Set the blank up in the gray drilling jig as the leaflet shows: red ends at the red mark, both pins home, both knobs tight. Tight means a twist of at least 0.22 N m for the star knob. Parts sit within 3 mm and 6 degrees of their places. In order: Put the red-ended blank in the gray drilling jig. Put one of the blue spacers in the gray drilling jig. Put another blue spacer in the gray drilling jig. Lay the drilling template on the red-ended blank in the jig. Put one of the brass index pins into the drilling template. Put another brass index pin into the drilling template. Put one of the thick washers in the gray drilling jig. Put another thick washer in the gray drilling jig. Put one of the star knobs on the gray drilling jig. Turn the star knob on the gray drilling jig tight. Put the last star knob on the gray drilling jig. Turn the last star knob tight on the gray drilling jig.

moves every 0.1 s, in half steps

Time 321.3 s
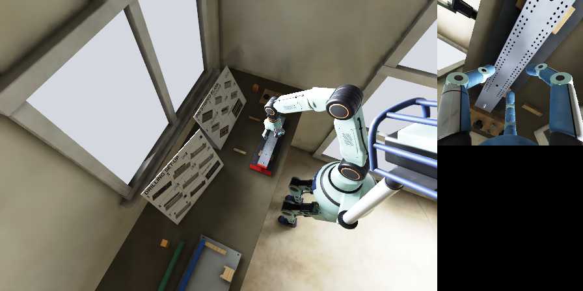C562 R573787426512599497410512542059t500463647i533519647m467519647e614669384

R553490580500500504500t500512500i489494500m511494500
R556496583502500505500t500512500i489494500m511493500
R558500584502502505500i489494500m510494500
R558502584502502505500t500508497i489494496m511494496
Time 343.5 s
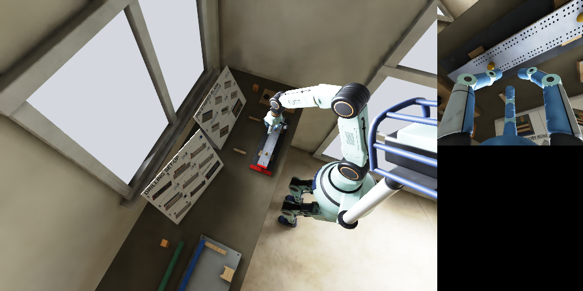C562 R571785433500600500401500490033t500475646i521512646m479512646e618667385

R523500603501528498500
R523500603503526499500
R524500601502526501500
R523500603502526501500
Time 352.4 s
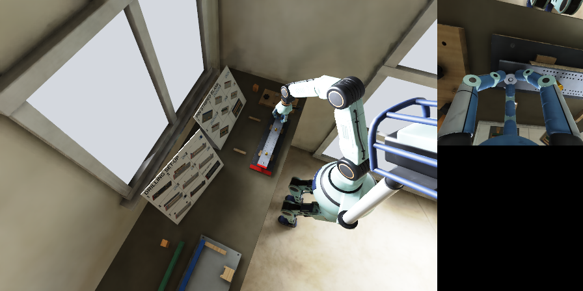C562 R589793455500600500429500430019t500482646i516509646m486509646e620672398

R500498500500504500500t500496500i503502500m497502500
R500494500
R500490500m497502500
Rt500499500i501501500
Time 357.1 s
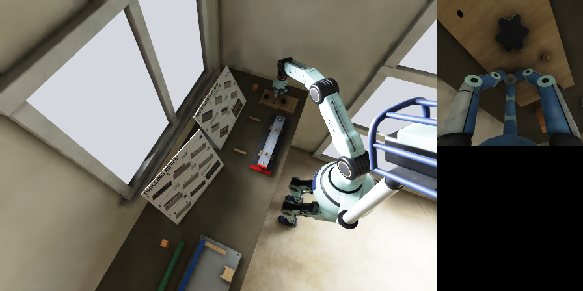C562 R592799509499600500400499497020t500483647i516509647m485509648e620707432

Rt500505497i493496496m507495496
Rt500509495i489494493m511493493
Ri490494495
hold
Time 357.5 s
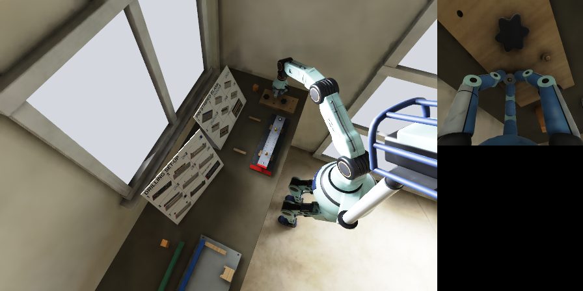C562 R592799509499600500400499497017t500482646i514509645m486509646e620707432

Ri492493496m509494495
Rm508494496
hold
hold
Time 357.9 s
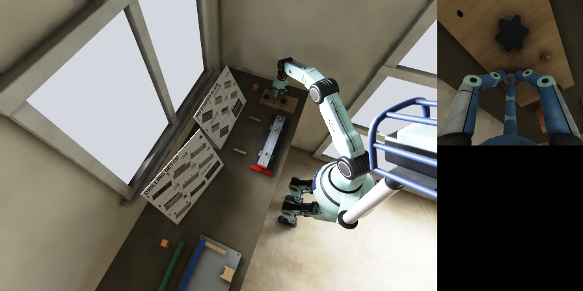C562 R592799509499600500400499497017t500482646i514509646m487509646e620707432

R500474500
R498448495
R493440477500498500500i493493496m508493495
R489450453500494500500
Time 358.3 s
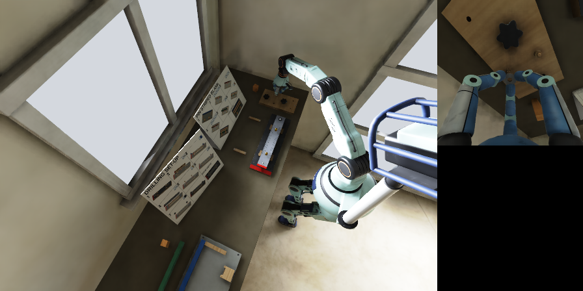C562 R591791507499600500400499497017t500482646i514509646m487509646e620702429

R479464426501492498500
R475478407501492498500
R472490399500492500500
R472496399498492499500
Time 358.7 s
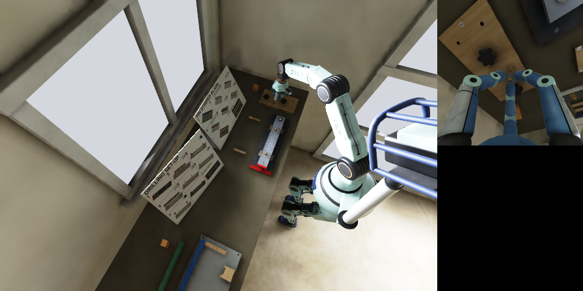C562 R586785488500600501400500491017t500482646i514509646m487508646e618686416

R472500399498492499500i493492496m507492496
R473500397498490499500
R472500399498490499500
R472500399497490501500
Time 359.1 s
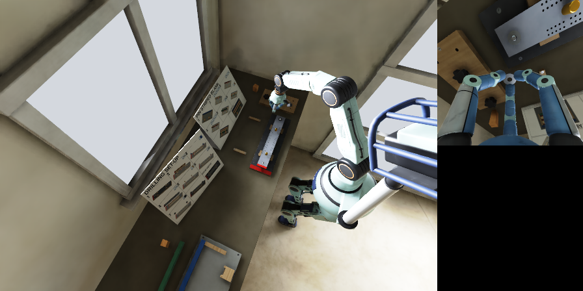C562 R580785466500600501401500484017t500482646i514508646m486508646e617676402

R472500399497490501500
R472498399498490499500
R472498399498490499500
R473500397498490499500
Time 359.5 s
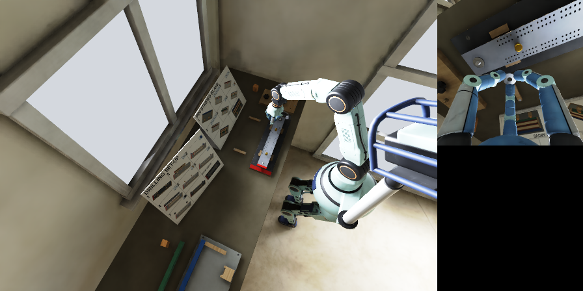C562 R573785443500600501403500476017t500482646i514508646m486508646e617670390

R474500400500490500500
R472500399500490500500
R472500399498490499500
R471500401497490501500
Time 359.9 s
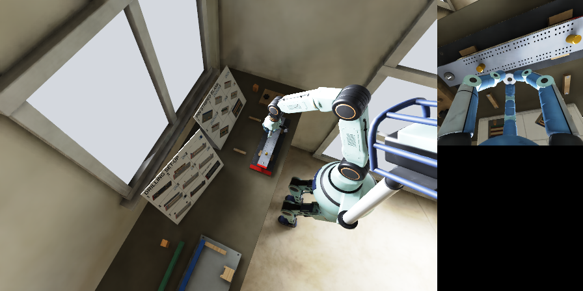C562 R567785421500600501405501469017t500482646i514507646m486508646e617665380

R471500396497490501500
R471500396498492499500i494494497m506492496
R471500396498492499500
R473500401497492501500
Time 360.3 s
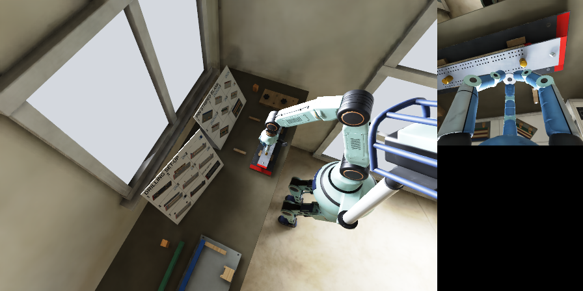C562 R560785399501600501407501463017t500482646i514507646m486508646e618663372

R474502409499492502500
R477506421500494500500
R483512441498496499500
R488518464
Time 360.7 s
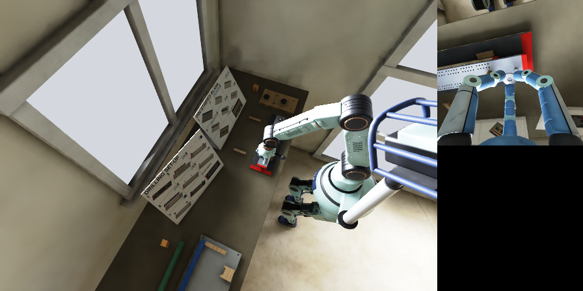C562 R555787381501600501409501459017t500482646i513507646m486507646e616663368

R494518484497498501500
R500514496
R500510500
R500508500
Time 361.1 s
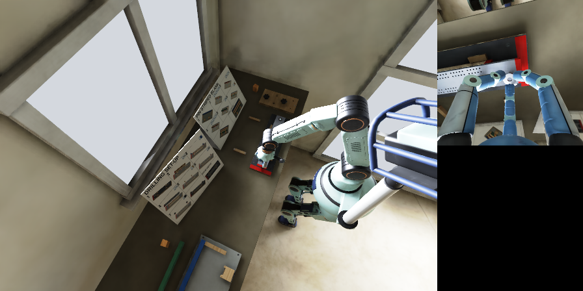C562 R555790379500600500409500458016t500482646i513507646m486507646e613665368

Rt500510495i496494496m506492496
R500502500
hold
Ri496496498
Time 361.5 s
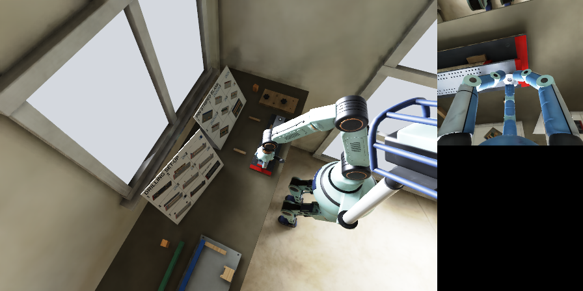C562 R555791379500600500409500458016t500482646i514506645m486507646e613665368

hold
hold
R500502500
Rt500507497i499497499m504495497
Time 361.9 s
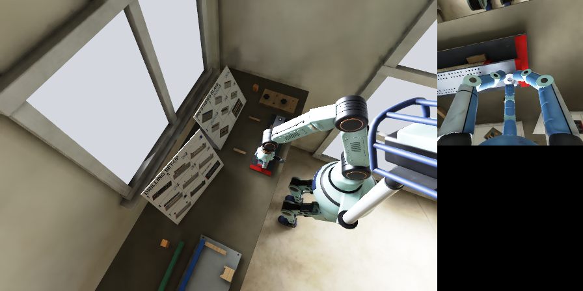C562 R555791379500600500409500458016t500482646i514506645m486507646e613665368

R502504501
R502506501t500508496i499498499
R500506500t500508497m505494497
Ri496500499m507494497
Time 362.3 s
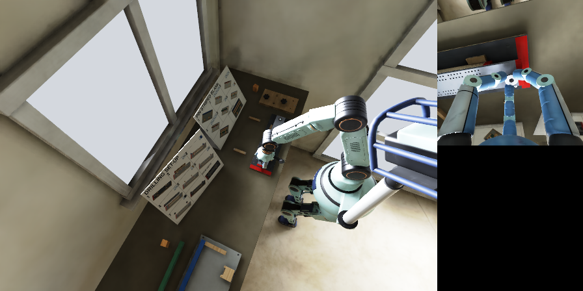C562 R555792379500600500409500458016t500487644i516505646m484506646e612665368

R500504500t500503499i493500498m508496497
R500504500i491499497m508499497
Rt500499501i490498496m508501497
R500502500m509501497
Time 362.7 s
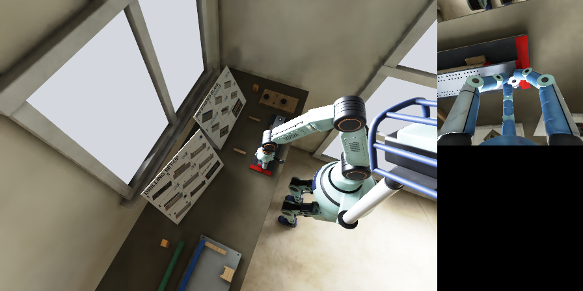C562 R555793379500600500409500458014t500489644i517507646m485503646e612665368

R500504500i489497495
Rt500501499i491498496m509500496
R499504502i490497496m510499496
R499504502t500502499i489497495m511499495
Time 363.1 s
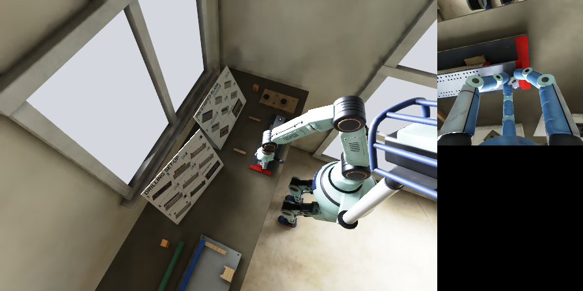C562 R555793379500600500409500458015t500489644i517506646m484504646e611666368

R500504500i488497495m512499495
hold
hold
R500500500
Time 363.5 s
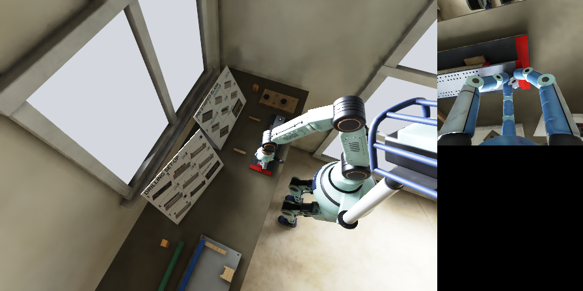C562 R555793379500600500409500458014t500489644i517506646m484504645e611666368

hold
hold
hold
hold
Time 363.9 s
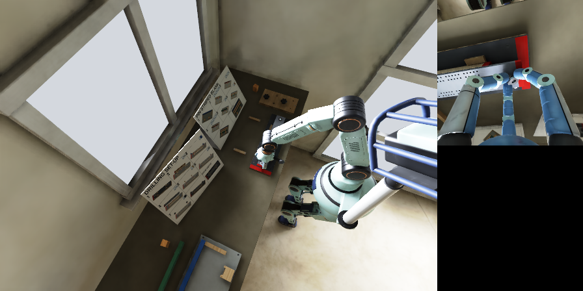C562 R555793379500600500409500458014t500489644i517506646m484504645e611666368

Ri487498495
Ri489497495m510498496
Rt500501499i495499498m505500498
Rt500499500i501500500m500501500
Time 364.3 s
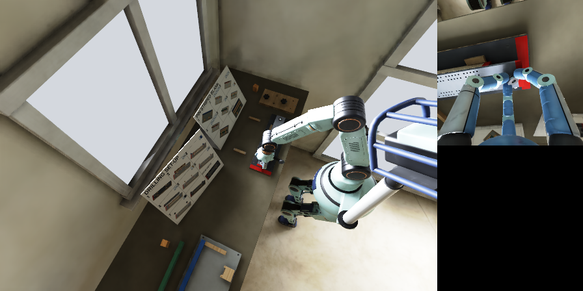C562 R555793379500600500409500458015t500489644i518506646m484504646e611666368

Rt500497500i502501500m498502500
Rt500495500i504502500m497502500
Rt500485501i511508500m489509500
Rt500483502i514512500m488511500
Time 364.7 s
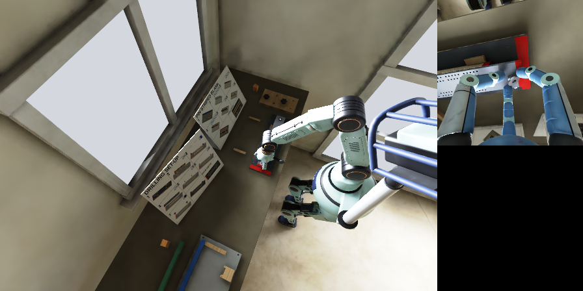C562 R555793379500600500409500458032t500478644i524510646m477509646e611666368

Rt500486502i513512500m491510501
Ri506507500m494507501
Rt500497501i499500501m498504501
Ri496498501m500501501
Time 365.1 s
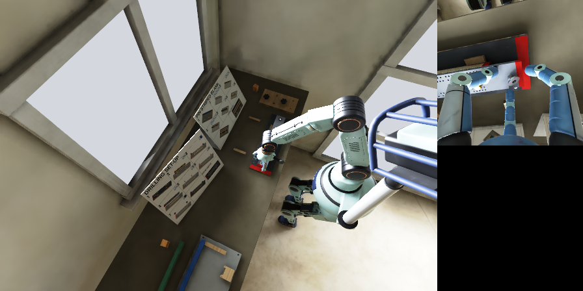C562 R555793379500600500409500458053t500468646i532518647m470518647e611666368

Rm501499500
hold
Ri499499500
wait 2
R498496499500514500500t500501500i498499499m502499500
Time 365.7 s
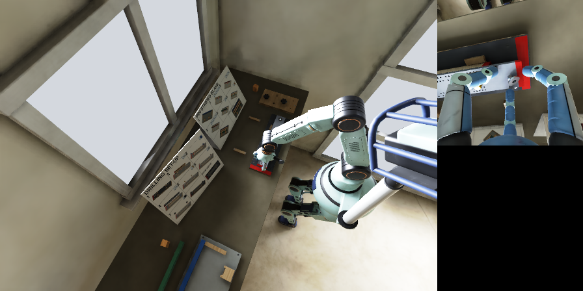C562 R555793379500600500409500459050t500468646i529517647m471516647e611666368

R495492497500532500500t500505499i493496498m506497498
R496494498500552500500t500501500i498499500m502499500
R498500499500568500500t500504499i495497499m505497499
R500502500502576501500t500500501i500500501m499500500
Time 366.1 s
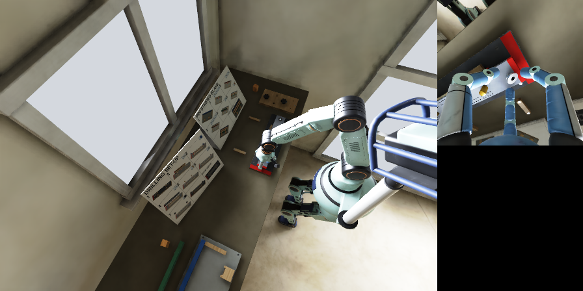C562 R554792379500600500400500501041t500471646i524514646m476514646e612666368

R500500500502578501500t500504499i496498499m504498499
R500500500500576500500t500503501i497499501m502499501
R500500500500572500500t500510500i492495500m507496501
R500500500500546500500t500503501i499500501m501499501
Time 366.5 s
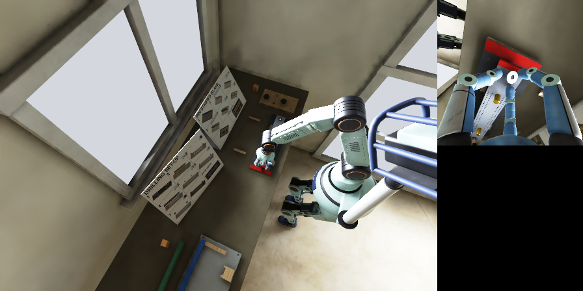C562 R554792379500600500415500552030t500478647i519511646m479512647e612665368

Rt500504499i494497498m505497498
Rt500504500i496498500m504498500
hold
hold
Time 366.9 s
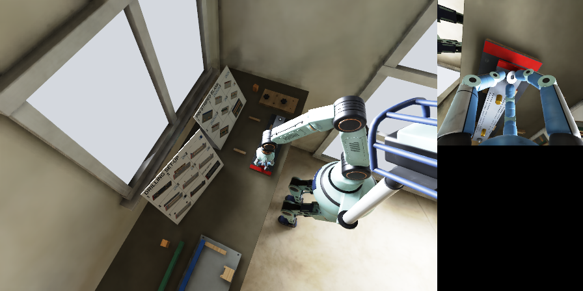C562 R554792379500600500416500554021t500482647i515509646m483510647e612665368

Rt500502499i498498499m502499499
Rt500506498i493496497m507496497
Rt500500501i500500501m501499500
R498500499t500498501i502501501
R496500498t500497501
